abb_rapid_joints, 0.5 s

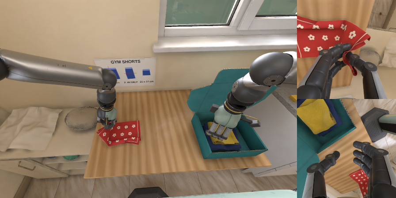R joints 127 66 -123 138 -80 10 9, 367 -304 240, 1 0 -100, -87 49 -1, 31, tips 0 -25 145, 23 24 147, 0 24 146, -23 24 147. L joints 104 25 -123 106 -73 4 81, 484 196 130, -2 23 -97, -6 97 23, 0, tips 0 6 145, 23 1 146, 0 -12 148, -23 0 146. Torso joints 831. Base. Camera 134 -6 715, 66 -4 -75, -6 -100 0
T_ROB_R: MoveAbsJ [127.4,65.8,-123.4,138.4,-80.0,10.1,8.8], vmax, fine, tool0;
T_ROB_R: g_MoveTo 31.2;
T_ROB_R: Set_thumb [0.0,-25.2,145.2];
T_ROB_R: Set_index [23.0,24.1,146.5];
T_ROB_R: Set_middle [0.0,23.7,146.4];
T_ROB_R: Set_ring [-23.0,23.6,146.6];
T_ROB_L: MoveAbsJ [104.3,24.5,-123.5,105.9,-73.3,3.6,81.4], vmax, fine, tool0;
T_ROB_L: g_MoveTo 0.3;
T_ROB_L: Set_thumb [0.0,6.5,145.0];
T_ROB_L: Set_index [23.0,0.6,145.6];
T_ROB_L: Set_middle [0.0,-11.5,148.2];
T_ROB_L: Set_ring [-23.0,-0.5,145.5];
Set_torso [830.6];
Set_base [0.0,0.0,0.0];

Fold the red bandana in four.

T_ROB_R: MoveAbsJ [127.5,65.8,-123.3,138.5,-80.0,10.2,8.9], vmax, fine, tool0;
T_ROB_R: g_MoveTo 31.5;
T_ROB_R: Set_thumb [0.0,-25.4,145.1];
T_ROB_R: Set_index [23.0,23.7,146.7];
T_ROB_R: Set_middle [0.0,23.9,146.4];
T_ROB_R: Set_ring [-23.0,23.8,146.6];
T_ROB_L: MoveAbsJ [104.0,-3.1,-131.9,90.5,-75.2,15.5,89.7], vmax, fine, tool0;
T_ROB_L: g_MoveTo 0.0;
T_ROB_L: Set_thumb [0.0,2.2,143.0];
T_ROB_L: Set_index [23.0,0.5,145.6];
T_ROB_L: Set_middle [0.0,-3.8,145.4];
T_ROB_L: Set_ring [-23.0,-0.4,145.1];
Set_base [-0.1,0.0,0.0];
